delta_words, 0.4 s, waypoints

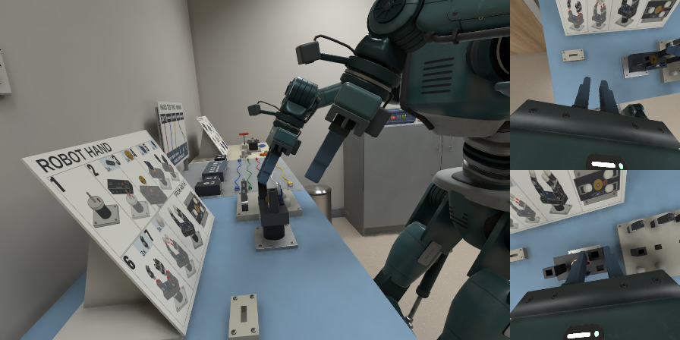R 6 163 638, -48 88 -2, -4 0 100, 32. L 80 95 387, -48 86 16, 30 0 95, 18. Base. Camera 301, -2 22 97, 100 8 0

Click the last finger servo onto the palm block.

R right 3 up 34 away 20 tipaway 0 open 10 L right 0 B500500500
